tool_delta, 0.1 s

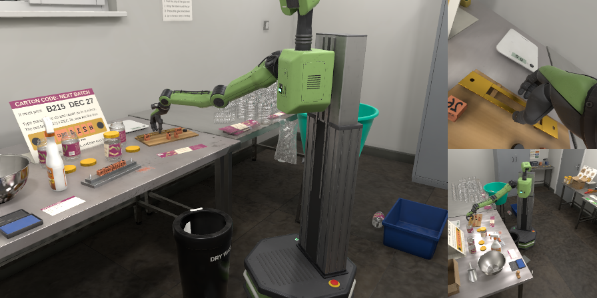R -367 579 1971, 1 100 1, -61 0 79, 37, tips 15 21 124, 24 74 125, 6 73 125, -10 40 66. Base. Camera 614, 0 33 94, 100 1 0

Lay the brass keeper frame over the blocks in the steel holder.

R500497498500499499499t500500500i500500500m500500500r500500500 B500500500
